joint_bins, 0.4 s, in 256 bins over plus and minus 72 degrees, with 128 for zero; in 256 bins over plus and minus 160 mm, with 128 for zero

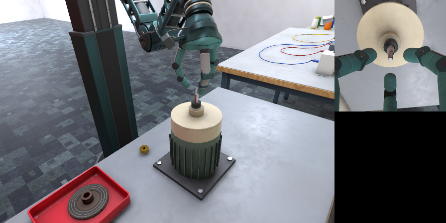R joints 23 42 95 -15 -98 -164, 552 -234 1003, 1 0 -100, -68 73 -1, 40, tips 0 -30 153, 25 15 153, -22 13 153. Torso joints 666. Base. Camera 774 -670 1224, -51 68 -53, 82 57 -5

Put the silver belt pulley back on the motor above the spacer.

122 122 151 127 112 123 160 128 112 128 141 135 128 114 136 128 128 128 128 128
